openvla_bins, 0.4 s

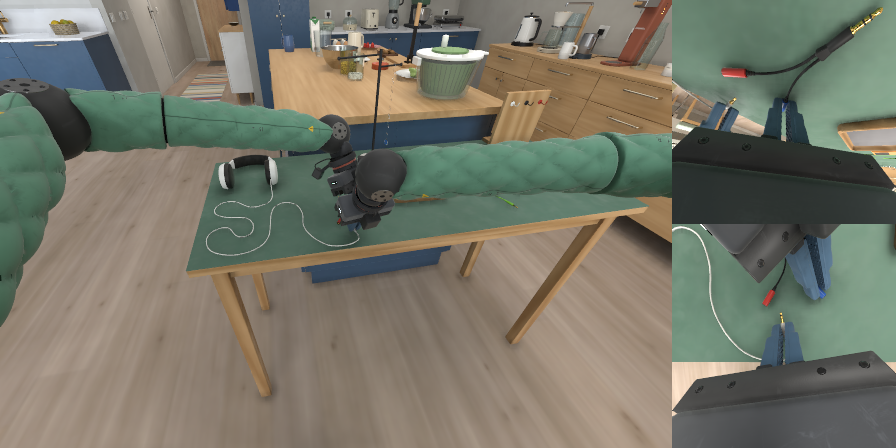R 43 2 673, -16 41 90, 93 -23 27, 5. L 73 -32 735, 40 86 30, 61 -50 62, 8. Camera 454, 0 -78 -63

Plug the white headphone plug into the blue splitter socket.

160 122 138 128 84 92 0 128 127 127 128 128 128 0
